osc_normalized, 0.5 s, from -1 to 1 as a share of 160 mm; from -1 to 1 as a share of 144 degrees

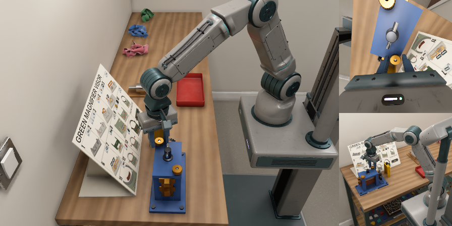R 503 276 1025, 0 0 -100, 89 46 0, 37. Base. Camera 432 913 1684, 4 -76 -65, -100 -4 -2

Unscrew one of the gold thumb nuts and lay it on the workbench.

[0.000, -0.002, 0.002, 0.001, -0.001, -0.439, 0.32, 0.000, 0.000, 0.000]
